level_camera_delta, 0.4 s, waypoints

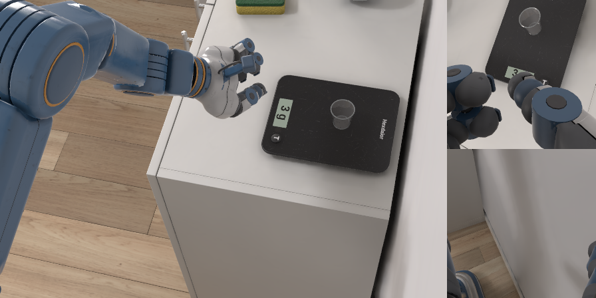R -90 911 -65, 64 45 62, 72 -8 -68, 115, tips 0 -72 116, 15 70 117, -15 70 117. L -33 935 671, 67 69 28, 12 28 -95, 6, tips 0 1 114, 15 -28 95, -15 -28 96. Camera 1118, -7 85 52, 100 9 0

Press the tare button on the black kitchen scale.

R500500500 L497490499500500498499t500499500i500500500m500500500
